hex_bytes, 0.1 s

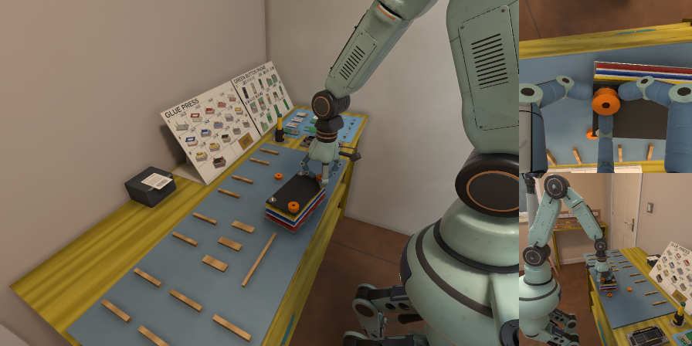R 170 483 632, -1 100 1, -90 -1 -43, 34, tips 0 -25 132, 22 12 132, -22 13 133. Base. Camera 575, -3 58 82, 100 5 0

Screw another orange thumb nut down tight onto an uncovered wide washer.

80080080080480A55BC22800800800800800800800800800800800800
